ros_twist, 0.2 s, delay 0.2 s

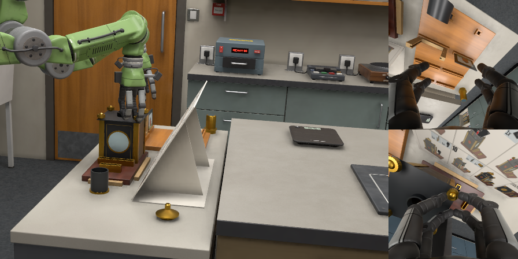R 458 117 168, 0 0 -100, 48 -88 0, 17, tips 18 -17 146, 18 16 146, -18 6 142, -18 -6 142. L 438 468 172, 18 8 -98, -38 92 0, 93, tips 18 54 147, 18 -54 146, -18 -54 147, -18 54 147. Base. Camera 768 -1437 543, -7 97 -25, 99 9 6

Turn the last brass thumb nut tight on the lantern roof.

right_twist: {linear: {x: 0.012, y: 0.040, z: 0.000}, angular: {x: 0.01, y: 0.02, z: -2.15}}
right_gripper: {position: 0.003}
right_thumb: {thumb_x: 0.000, thumb_y: 0.000, thumb_z: 0.000}
right_index: {index_x: 0.000, index_y: 0.000, index_z: 0.000}
right_middle: {middle_x: 0.000, middle_y: 0.000, middle_z: 0.000}
right_ring: {ring_x: 0.000, ring_y: 0.000, ring_z: 0.000}
left_twist: {linear: {x: 0.000, y: 0.000, z: 0.000}, angular: {x: 0.00, y: 0.00, z: 0.00}}
left_gripper: {position: 0.093}
left_thumb: {thumb_x: 0.000, thumb_y: 0.000, thumb_z: 0.000}
left_index: {index_x: 0.000, index_y: 0.000, index_z: 0.000}
left_middle: {middle_x: 0.000, middle_y: 0.000, middle_z: 0.000}
left_ring: {ring_x: 0.000, ring_y: 0.000, ring_z: 0.000}
cmd_vel: {linear: {x: 0.000, y: 0.000}, angular: {z: 0.00}}
